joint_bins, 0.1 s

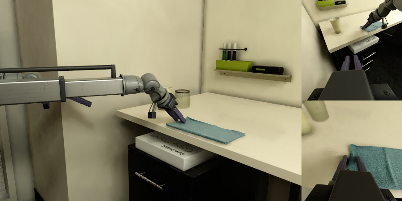R joints 21 169 169 22 -50 -31, 907 -431 756, 71 3 -71, 4 -100 0, 30. L joints -28 29 29 0 -28 0, 641 -145 814, 78 -42 -47, -47 -88 0, 13. Torso joints 436. Camera 149 -1140 1068, 63 74 -22, 76 -65 0

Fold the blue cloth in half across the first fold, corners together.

128 128 128 128 128 128 87 128 128 128 128 128 128 42 128
